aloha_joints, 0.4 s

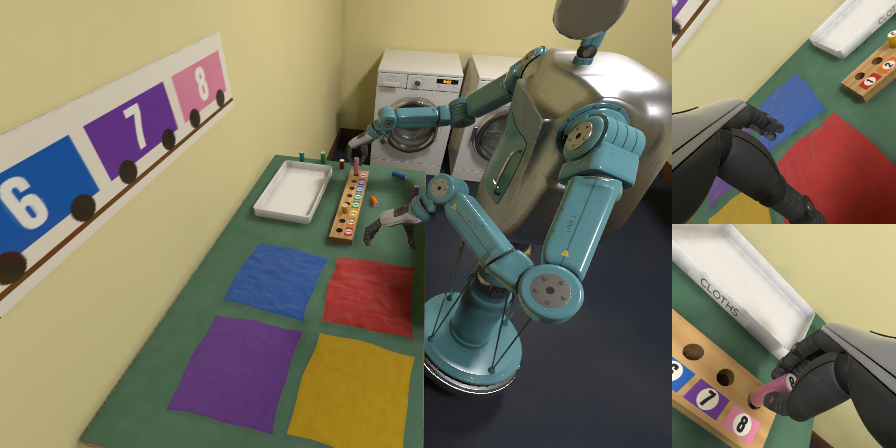R joints 35 33 -32 75 30 -55 20, 577 -314 91, 0 1 -100, 100 0 0, 16, tips 15 32 124, 22 62 125, 4 63 125. L joints 22 54 -38 133 25 -82 55, 402 243 193, 0 0 -100, -100 0 0, 96, tips 15 12 123, 21 -106 124, 4 -106 125. Torso joints 397. Base. Camera 421 899 818, 15 -74 -66, -98 -20 1
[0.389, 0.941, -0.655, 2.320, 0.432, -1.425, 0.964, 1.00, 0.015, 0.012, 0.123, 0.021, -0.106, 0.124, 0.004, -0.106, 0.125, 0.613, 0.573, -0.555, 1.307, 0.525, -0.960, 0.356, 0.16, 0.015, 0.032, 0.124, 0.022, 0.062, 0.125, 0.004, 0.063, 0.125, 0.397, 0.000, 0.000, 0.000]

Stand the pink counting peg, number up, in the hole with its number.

[0.389, 0.941, -0.655, 2.320, 0.433, -1.424, 0.965, 1.00, 0.015, 0.012, 0.123, 0.021, -0.106, 0.124, 0.004, -0.106, 0.125, 0.602, 0.570, -0.557, 1.310, 0.496, -0.943, 0.367, 0.01, 0.015, 0.037, 0.123, 0.021, 0.059, 0.124, 0.004, 0.062, 0.125, 0.397, 0.000, 0.000, 0.000]
